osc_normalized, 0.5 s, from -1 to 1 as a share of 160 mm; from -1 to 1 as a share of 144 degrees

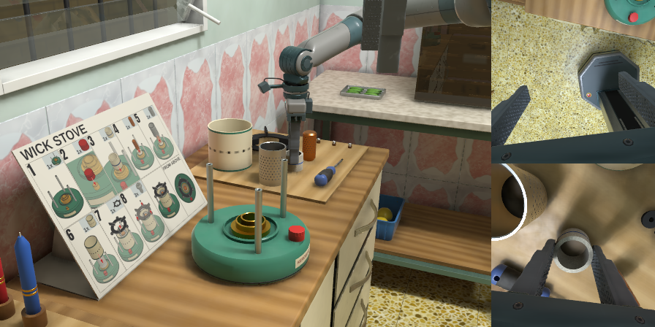R 517 -421 900, 0 0 -100, 4 -100 0, 52. L 436 272 1319, 0 0 -100, 0 -100 0, 128. Base. Camera 563 993 1455, 6 -92 -38, -100 -6 0

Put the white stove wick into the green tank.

[-0.002, -0.004, 0.099, 0.000, 0.000, 0.000, 0.30, 0.000, 0.000, 0.000, 0.000, 0.000, 0.000, -1.00, 0.000, 0.000, 0.000]
